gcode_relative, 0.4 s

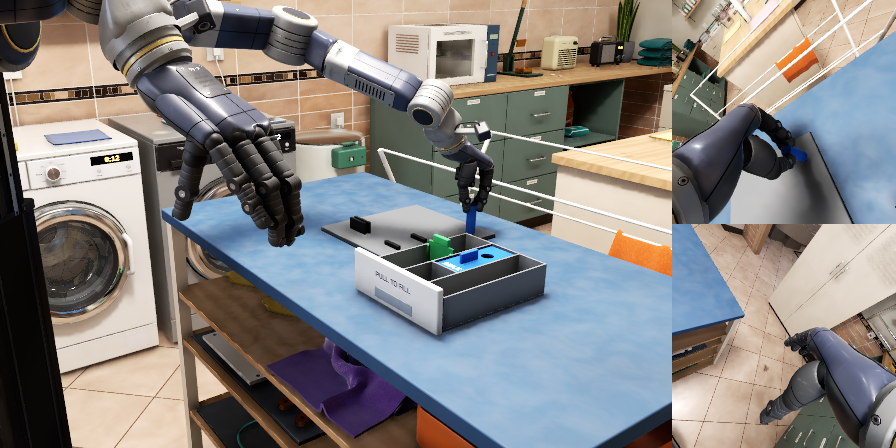R 377 -332 276, 0 0 -100, 94 -34 0, 96, tips 15 -12 123, 21 106 124, 4 106 125, -13 107 122, -28 104 102. L 662 393 68, 0 0 -100, -73 -68 0, 10, tips 14 -31 125, 24 -54 126, 7 -58 126, -10 -40 60, -21 -39 54. Base. Camera 528 -888 463, -10 94 -32, 99 10 -1

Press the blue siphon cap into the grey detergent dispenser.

T2 G91 G1 X0.1 Y-4.8 Z55.6 A0.0 B0.0 C-0.5 S0.0
T2 M100 (ring) 0.1 -0.9 -1.7
T2 M100 (little) -0.4 -1.0 -1.2
